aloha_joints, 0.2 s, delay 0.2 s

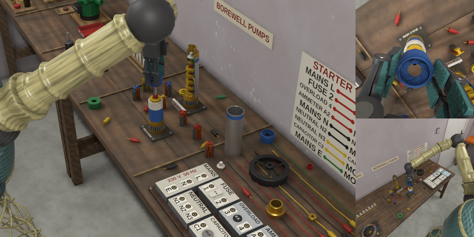R joints 137 38 40 113 -61 -64 -68, 674 -195 246, 0 0 -100, 87 50 0, 50. Torso joints 638. Base. Camera -387 -1409 1248, 56 58 -59, 72 -70 -1
[2.383, 0.660, 0.701, 1.976, -1.066, -1.114, -1.179, 0.44, 0.638, 0.000, 0.000, 0.000]

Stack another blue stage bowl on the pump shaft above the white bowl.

[2.362, 0.652, 0.685, 1.983, -1.087, -1.080, -1.168, 0.36, 0.638, 0.000, 0.000, 0.000]
